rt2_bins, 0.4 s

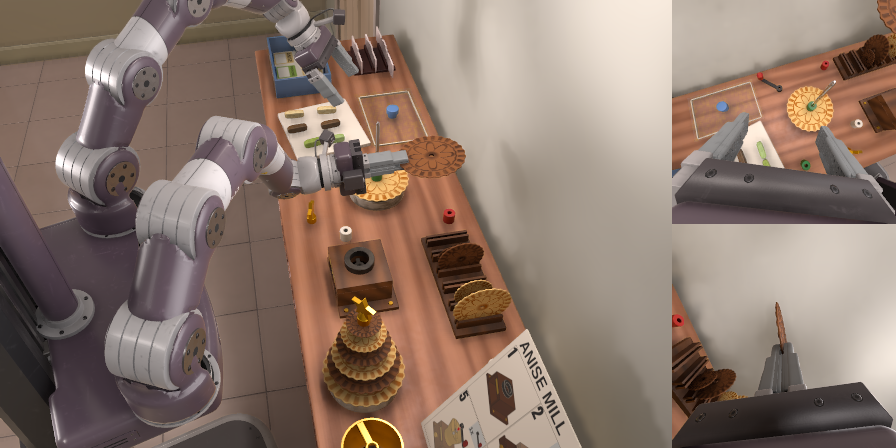R 577 79 231, 94 -32 7, -5 9 99, 4. L 590 358 226, 46 -36 -81, -69 -72 -8, 94. Base. Camera 96 -701 1035, 27 63 -73, 90 -43 -3

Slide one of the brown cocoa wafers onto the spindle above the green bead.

0 126 137 138 72 118 139 237 128 128 128 128 128 128 0 128 128 128
